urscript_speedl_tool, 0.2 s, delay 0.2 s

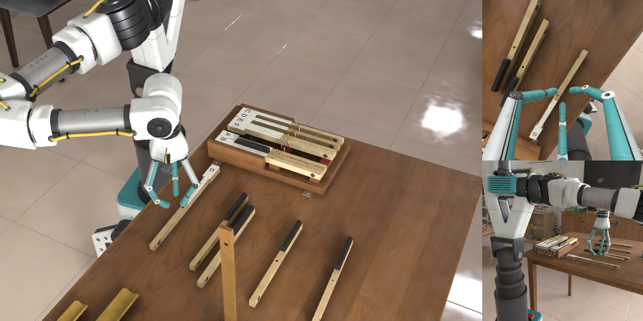R -168 962 969, 0 100 1, -89 0 45, 29, tips 0 -18 200, 19 12 200, -19 11 199. Base. Camera 1764, -1 66 75, 100 2 0

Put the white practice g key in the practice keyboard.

speedl(in_tool([-0.001, 0.003, 0.002, -0.01, -0.01, 0.01]), a=5)
rq_move(213)
set_thumb([0.000, 0.000, 0.000])
set_index([0.000, 0.000, 0.000])
set_middle([0.000, 0.000, 0.000])
set_base([0.000, 0.000, 0.00])
